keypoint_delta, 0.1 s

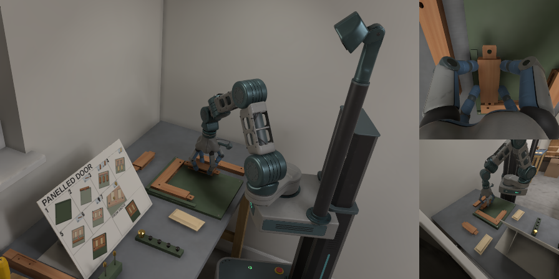R 77 992 1434, 0 100 0, -93 0 -38, 65, tips 0 -42 157, 42 0 157, 0 42 157, -42 0 157. Base. Camera 1850, 5 51 86, 100 -10 0

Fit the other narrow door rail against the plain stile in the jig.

R499507501487499495515499506t500506499i489500497m500489497r511500497 B500500500
